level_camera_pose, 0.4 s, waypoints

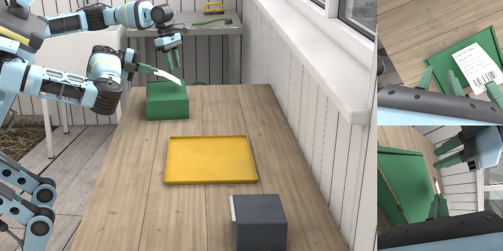R -145 513 1724, 95 31 8, 31 -95 3, 0. L -75 522 1817, 18 98 -12, -58 1 -82, 36. Base. Camera 669, -1 40 92, 100 3 0
R464628681595531508531405503000 L481630704518598488442501418036 B500500500

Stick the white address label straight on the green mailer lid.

R463635681595531509531405503000 L481631701
